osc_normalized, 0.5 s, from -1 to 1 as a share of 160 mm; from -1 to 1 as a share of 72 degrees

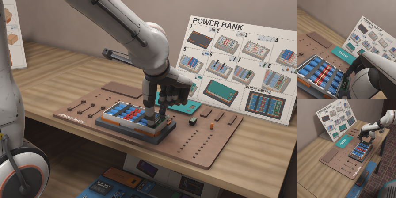R 538 -110 66, 8 7 -99, 99 -15 7, 28, tips 21 33 177, 22 102 178, 9 63 95, -14 59 84, -31 57 76. Camera -298 -366 527, 86 29 -43, 34 -94 4

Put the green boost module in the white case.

[-0.005, 0.014, -0.013, 0.031, 0.001, 0.000, 0.82, 0.000, 0.000, 0.000, 0.000, 0.000, 0.000, 0.000, 0.000, 0.000, 0.000, 0.000, 0.000, 0.000, 0.000, 0.000]
